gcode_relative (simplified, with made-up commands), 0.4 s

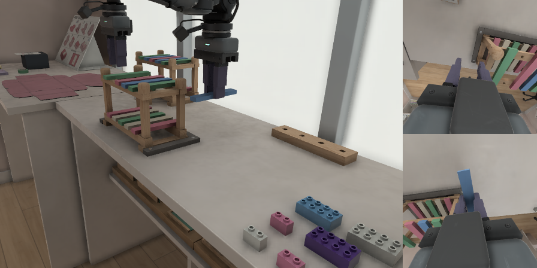R 335 -165 133, 1 0 -100, 4 -100 0, 21. L 245 164 166, 0 -1 -100, 0 -100 1, 40. Base. Camera -133 -715 308, 58 73 -36, 79 -61 2

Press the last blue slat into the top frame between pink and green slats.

T1 G91 G1 X-18.3 Y36.6 Z62.6 A-0.1 B0.2 C-0.3 S0.0
T2 G91 G1 X6.0 Y45.8 Z-18.7 A0.1 B0.3 C0.1 S40.8
